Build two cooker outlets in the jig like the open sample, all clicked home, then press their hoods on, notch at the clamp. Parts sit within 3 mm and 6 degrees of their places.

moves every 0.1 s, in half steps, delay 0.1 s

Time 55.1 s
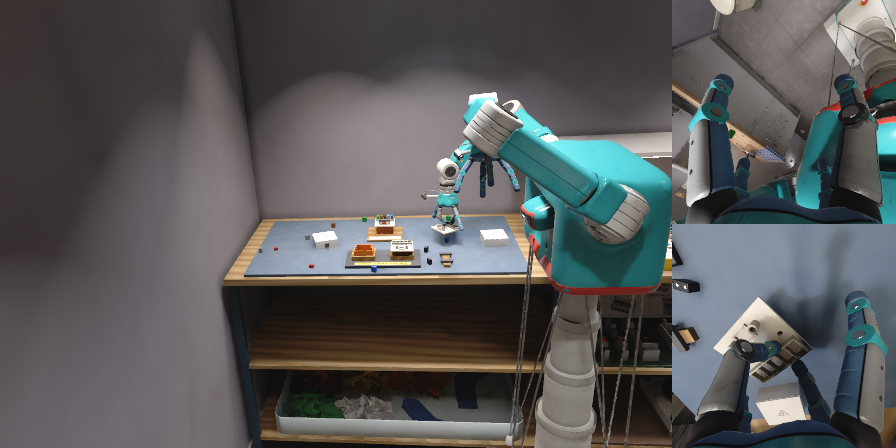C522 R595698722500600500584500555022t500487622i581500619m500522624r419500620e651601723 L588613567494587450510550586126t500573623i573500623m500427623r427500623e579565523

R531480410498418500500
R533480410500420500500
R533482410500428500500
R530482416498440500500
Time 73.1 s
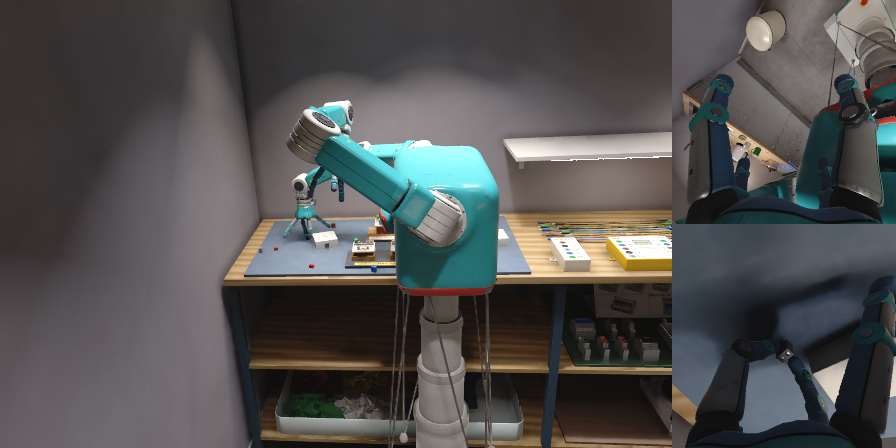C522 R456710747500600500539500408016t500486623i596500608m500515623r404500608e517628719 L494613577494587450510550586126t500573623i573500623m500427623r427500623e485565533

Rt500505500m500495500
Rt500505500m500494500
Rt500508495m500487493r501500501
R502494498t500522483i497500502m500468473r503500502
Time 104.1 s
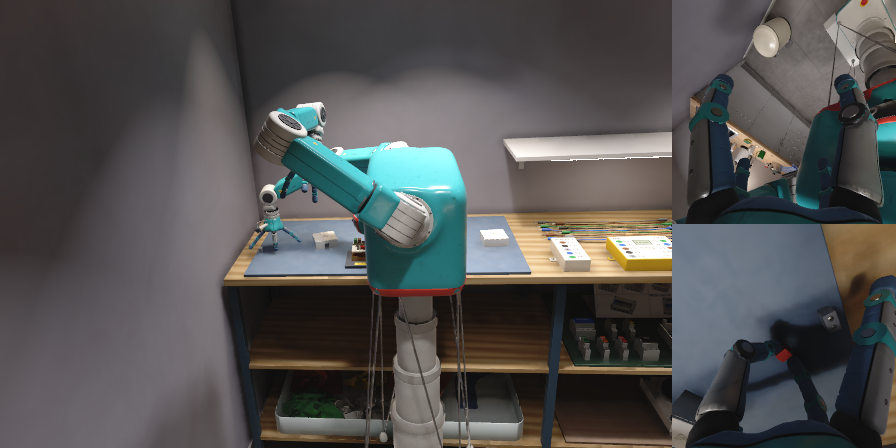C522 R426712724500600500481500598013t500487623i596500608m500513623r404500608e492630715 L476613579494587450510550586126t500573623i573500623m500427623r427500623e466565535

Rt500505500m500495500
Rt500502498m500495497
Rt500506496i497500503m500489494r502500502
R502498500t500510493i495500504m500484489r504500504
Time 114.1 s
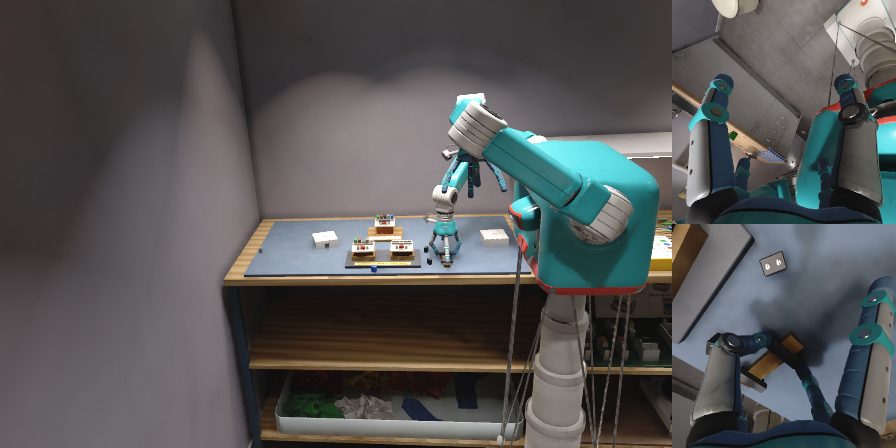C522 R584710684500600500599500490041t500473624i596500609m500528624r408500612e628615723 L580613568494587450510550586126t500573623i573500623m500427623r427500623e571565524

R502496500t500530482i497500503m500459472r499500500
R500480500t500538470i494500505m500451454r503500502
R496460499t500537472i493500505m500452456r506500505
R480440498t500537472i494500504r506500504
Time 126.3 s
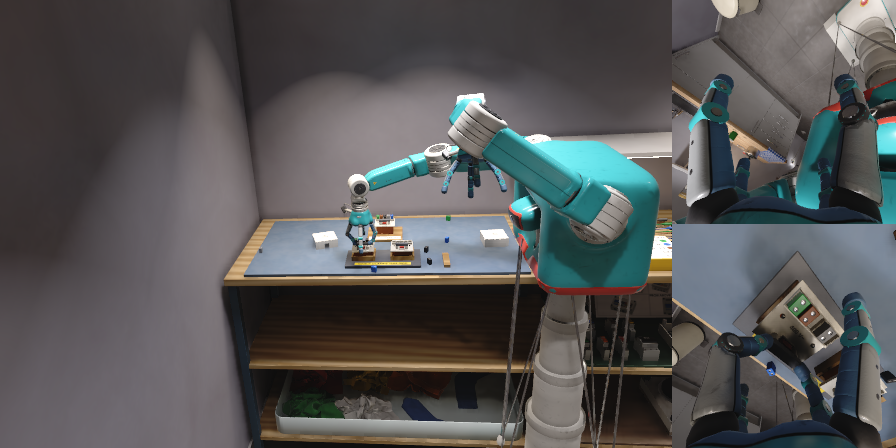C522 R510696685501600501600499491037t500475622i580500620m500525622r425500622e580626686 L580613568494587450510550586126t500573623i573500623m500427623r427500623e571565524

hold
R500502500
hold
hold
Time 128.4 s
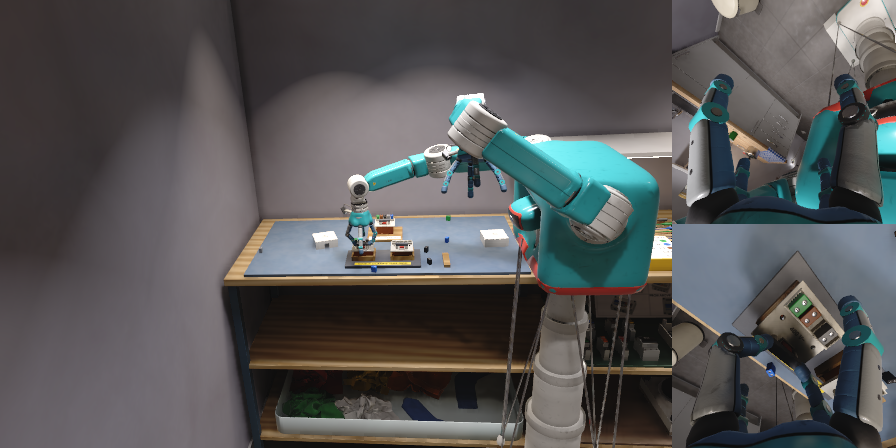C522 R510696685501600501600499491036t500476621i576500621m500526622r425500622e580626685 L580613568494587450510550586126t500573623i573500623m500427623r427500623e571565524

Rt500499500m500500501
Rt500498500m500501500
Rt500497500m500502500
hold
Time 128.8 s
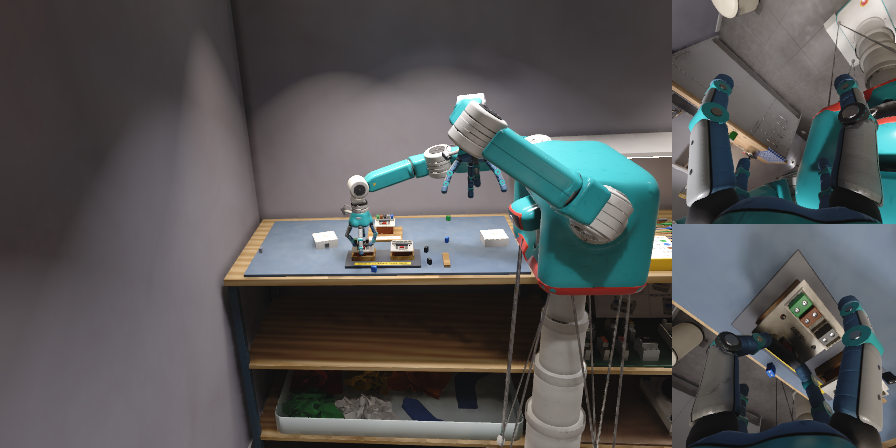C522 R510697685501600501600499491042t500473622i576500621m500528623r425500622e580626685 L580613568494587450510550586126t500573623i573500623m500427623r427500623e571565524

Ri501500499m500502500r499500499
hold
Rt500501500
R502494500t500499501i508500496m500501500r489500495
R502480498500502500500t500498501i514500492m500501500r488500494
R506468489500506500500t500497501i514500492m500501500r486500492
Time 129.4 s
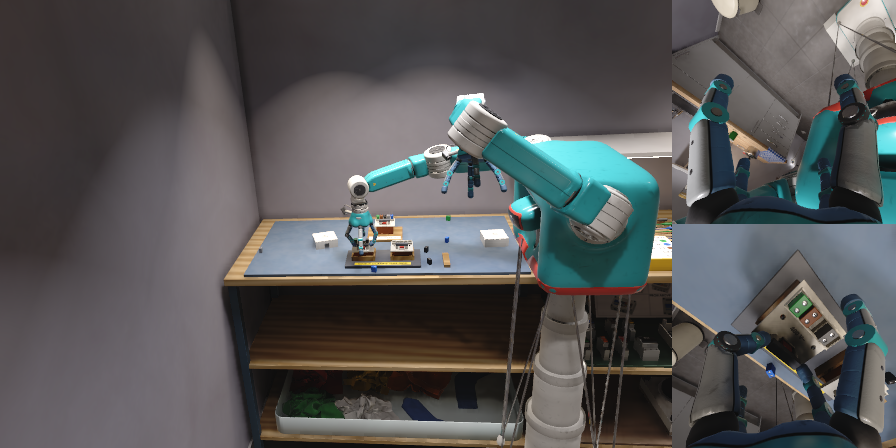C522 R510696685502600501600499491046t500471622i580500619m500530623r419500619e580626685 L580613568494587450510550586126t500573623i573500623m500427623r427500623e571565524

R520472459500520502500m500501500r490500493
R535486429498534502500t500504500i509500493m500495500r490500493
R539502422498540500500t500507500i506500495m500494500
R533516429498538500500t500511496i502500498m500483494r498500498
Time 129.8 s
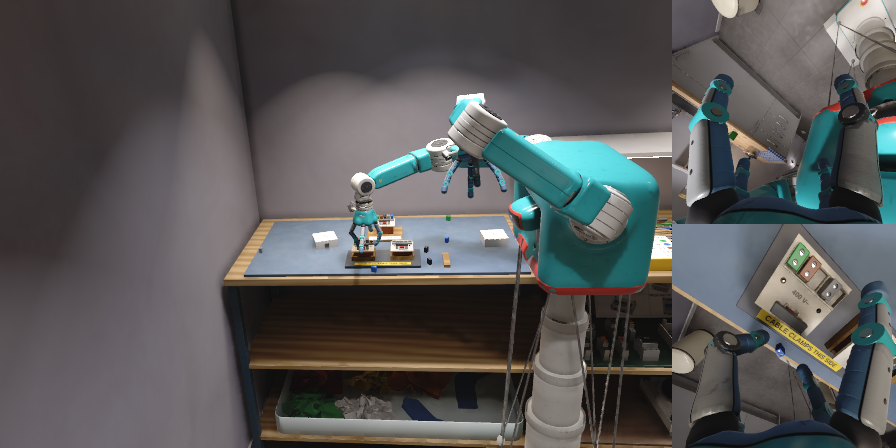C522 R515692674501600500596500473045t500471623i593500611m500529623r406500611e583622690 L580613568494587450510550586126t500573623i573500623m500427623r427500623e571565524

R523522451500526500500t500502500i502500498m500497500r498500499
R513522476500516500500t500503501m500496501
R506514491t500500502
Rt500503501
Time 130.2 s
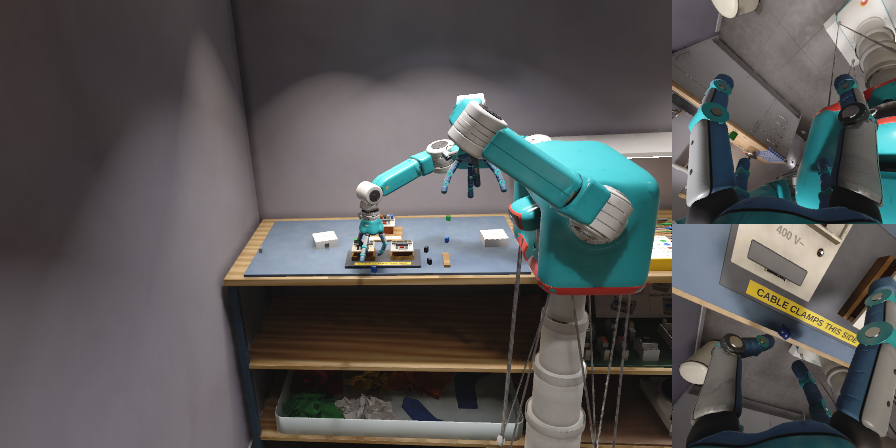C522 R518697665501600500590499457031t500477623i596500609m500522623r404500609e583623691 L580613568494587450510550586126t500573623i573500623m500427623r427500623e571565524

R502498498t500515493i499500501m500478489r502500502
Rt500501500i501500500m500499500r500500501
R502500500t500498501
R502512502m500510504
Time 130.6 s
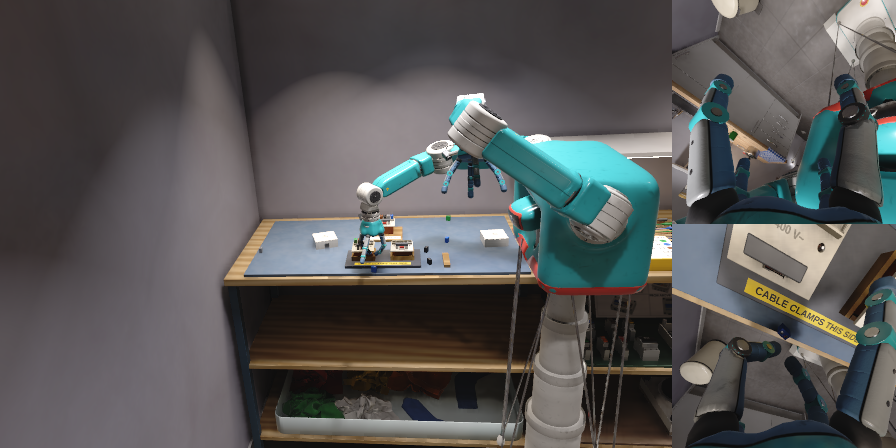C522 R519698665501600500590499457014t500485621i596500608m500512620r404500609e583624690 L580613568494587450510550586126t500573623i573500623m500427623r427500623e571565524

R500528502500502502500r499500499
R500540500
R502544500500502500500
R502534500
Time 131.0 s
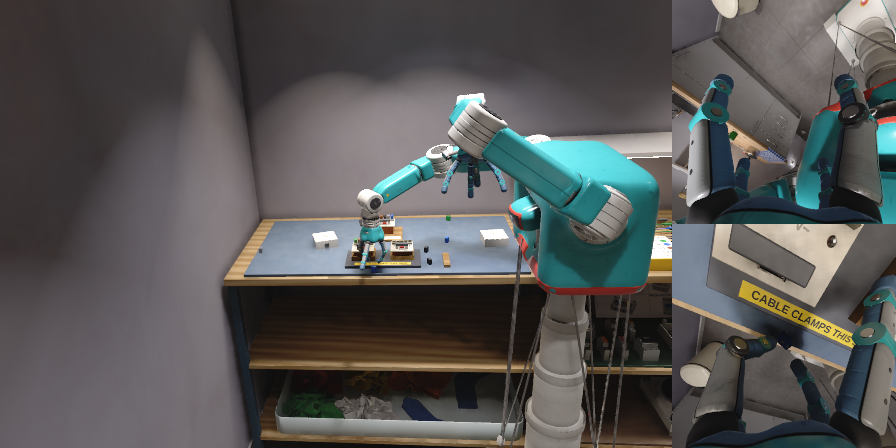C522 R518705665500600500590500456027t500480623i597500608m500520623r405500610e583627689 L580613568494587450510550586126t500573623i573500623m500427623r427500623e571565524

R502524498t500504500m500496500
R502512500t500505500
Rt500505500m500495500
Rt500505500m500495500
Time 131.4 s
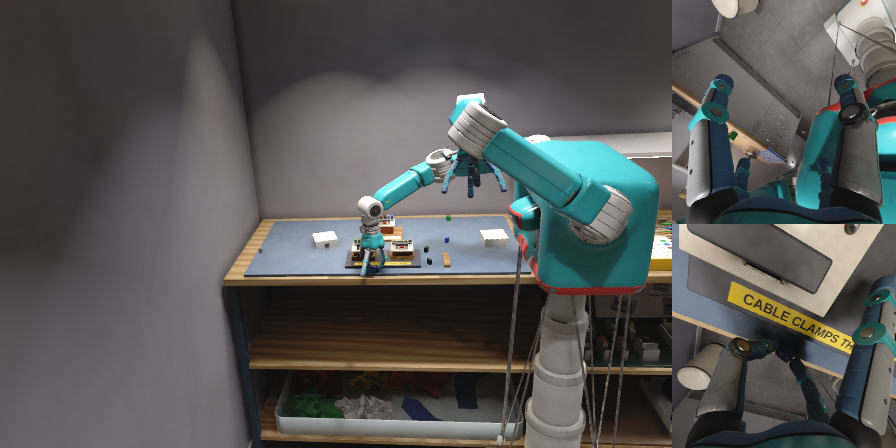C522 R518710665500600500590500455021t500483623i597500608m500517623r405500610e583631687 L580613568494587450510550586126t500573623i573500623m500427623r427500623e571565524

R502498498t500505500m500495500
Rt500505500m500495500
Rt500508496i499500501m500488494r499500499
R502494500t500522484i497500503m500469476r501500501
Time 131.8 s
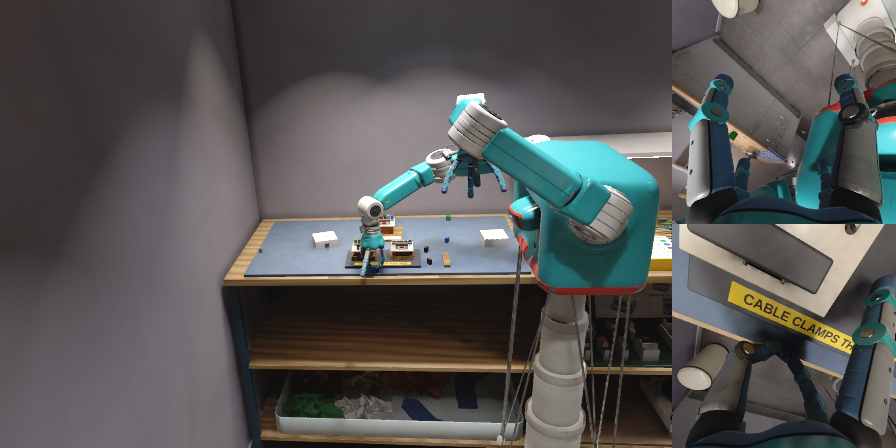C522 R518710665500600500590500455015t500487624i597500608m500515624r405500610e583631687 L580613568494587450510550586126t500573623i573500623m500427623r427500623e571565524

R502478500500504500500t500533470i495500505m500458454r504500503
R502456502500512500500t500534466i494500505m500457448r506500505
R500432512500532500500t500534468i494500505m500457449r506500505
R500416522500556500500i495500504m500456449r505500504
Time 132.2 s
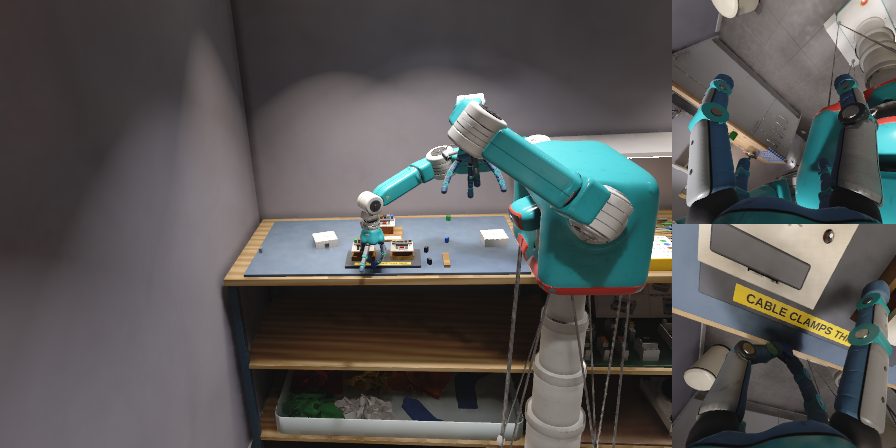C522 R519704666500600500586500449011t500489622i592500612m500513622r409500613e583629689 L580613568494587450510550586126t500573623i573500623m500427623r427500623e571565524

R501420541500572500500t500533470i495500504r505500503
R501438559500578500500i495500503
R501460573500580500500
R500476579500578500500i498500501r505500503
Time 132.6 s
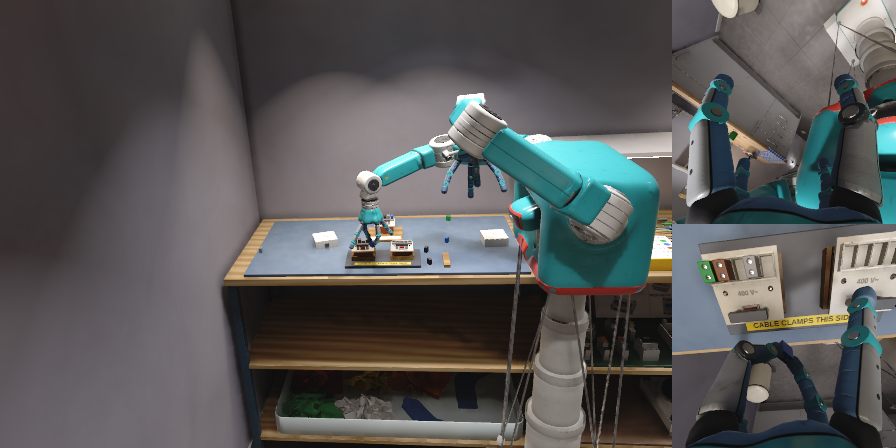C522 R518689676500600500548500412010t500489622i586500617m500513622r415500617e586620695 L580613568494587450510550586126t500573623i573500623m500427623r427500623e571565524

R499490581500572498500i496500502r506500503
R500500579500562498500i495500503r506500503
R499510559500544500500
R500516535502526500500i495500502r504500502
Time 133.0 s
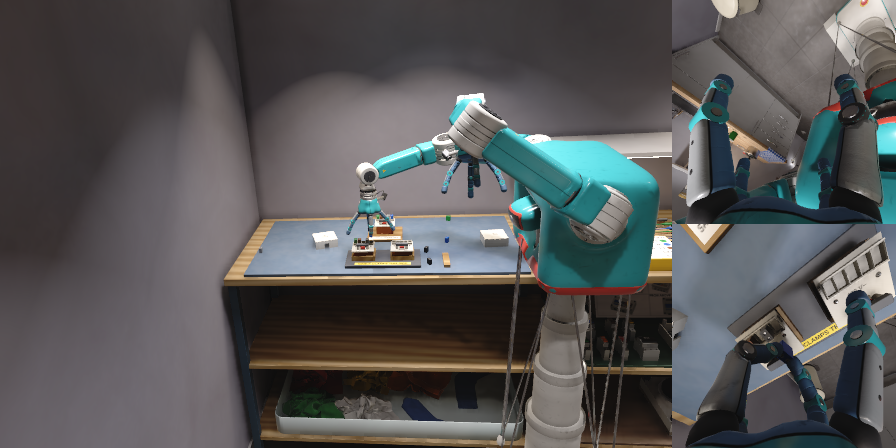C522 R518688693500600499500499400010t500489622i581500619m500513622r421500620e589619698 L580613568494587450510550586126t500573623i573500623m500427623r427500623e571565524

R502512513502510500500
hold
Ri498500501m500456448r502500501
R502496500500500500500
hold
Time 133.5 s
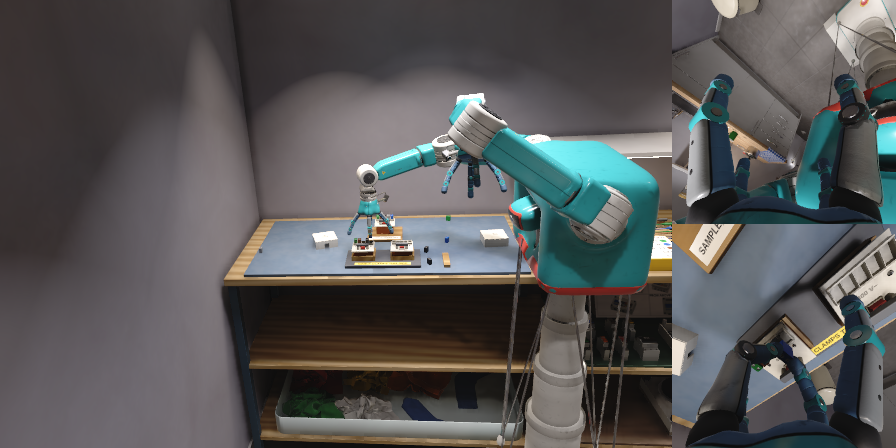C522 R518691696500600500492500400010t500489622i577500621m500513622r424500622e589621698 L580613568494587450510550586126t500573623i573500623m500427623r427500623e571565524

hold
R504500501496502501500
R506504503491504502500
R505514505
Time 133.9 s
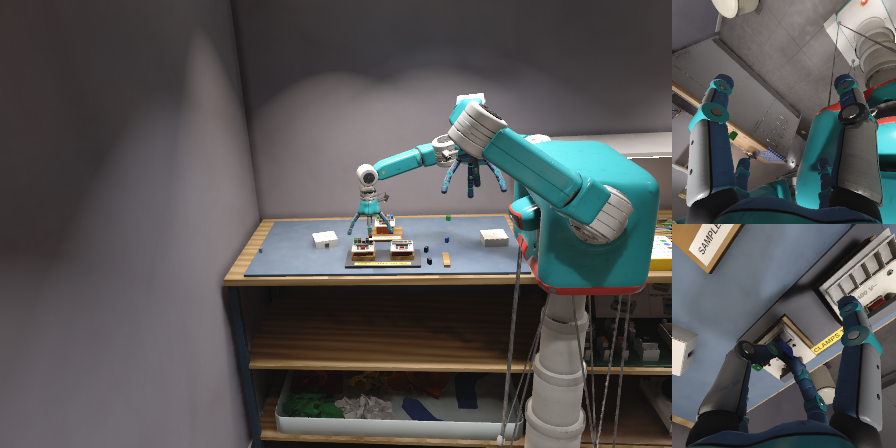C522 R518691696500600499491499400010t500489622i576500622m500513622r424500622e589621699 L580613568494587450510550586126t500573623i573500623m500427623r427500623e571565524

R502520502496500501500
R500520498
R502516498500500500500
R502512498
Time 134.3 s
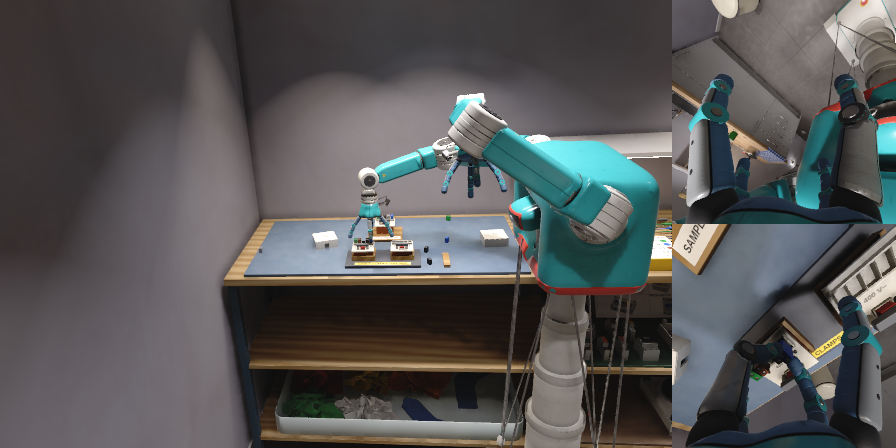C522 R519695696499600495490495401010t500489622i576500622m500513622r425500622e590624699 L580613568494587450510550586126t500573623i573500623m500427623r427500623e571565524

R502510500
hold
hold
hold
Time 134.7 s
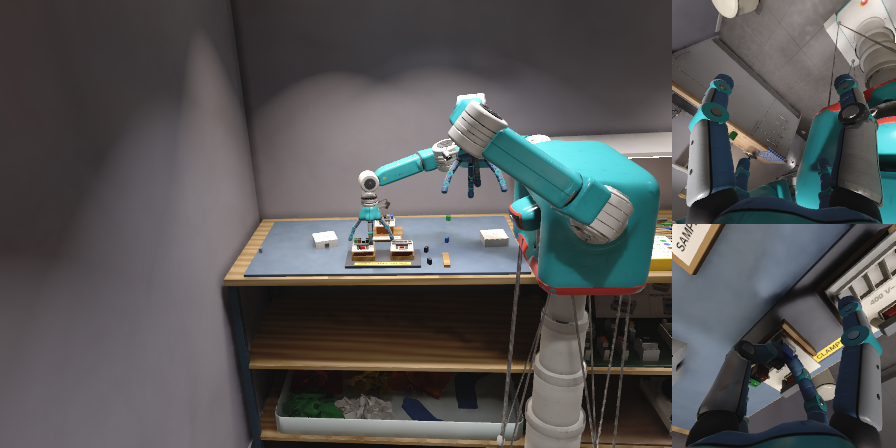C522 R519697696499600495490495401010t500489622i576500622m500513622r425500622e589625698 L581613568494587450510550586126t500573623i573500623m500427623r427500623e571565524

R502510500
R504516501
R506522501t500532471
R506528501
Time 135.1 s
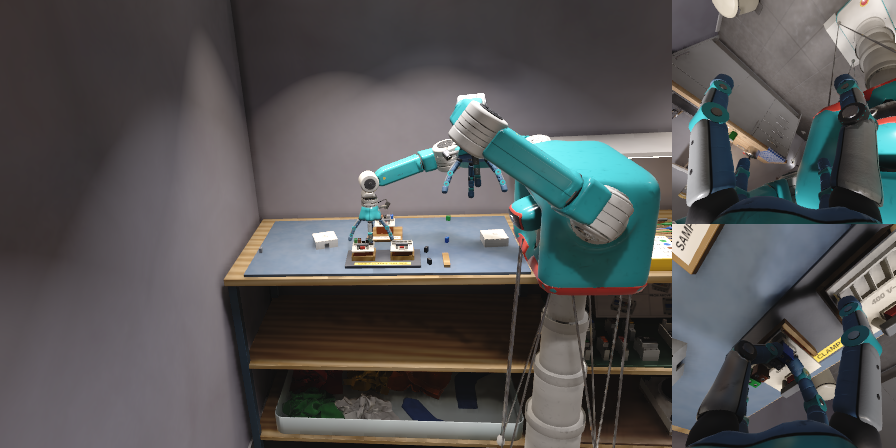C522 R519697696498600495490495401010t500489621i576500622m500513622r425500622e589625698 L581613568494587450510550586126t500573623i573500623m500427623r427500623e571565524

R504528501
R504524501t500533469m500456449
R502512498
R502500498
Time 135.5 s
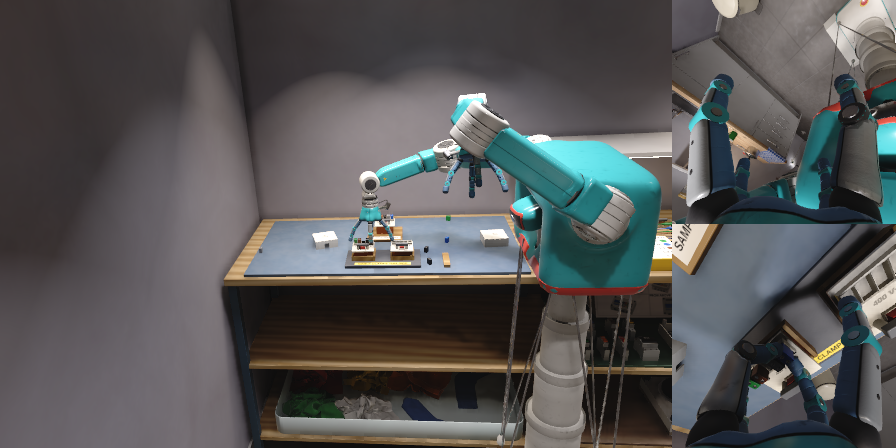C522 R519698696498600495490495401010t500490621i576500622m500513622r425500622e589626698 L581613568494587450510550586126t500573623i573500623m500427623r427500623e571565524

R502496500
R502492500
hold
hold
